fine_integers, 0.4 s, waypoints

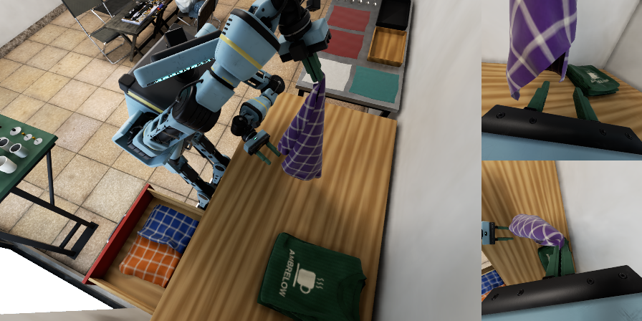R 542 -26 1423, 53 1 -85, 85 3 53, 2. L 458 -36 982, 91 -39 -14, -39 -92 0, 47. Base. Camera 588 -547 1852, -25 44 -86, 91 41 -5
54206,-2564,142347,18731,19317,5471,188,45757,-3605,98225,21523,-4383,18626,4668,0,0,0

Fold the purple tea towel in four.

54205,-2537,142364,18722,19308,5487,29,46811,-3931,98416,21482,-4523,18519,4667,-1,-1,-2
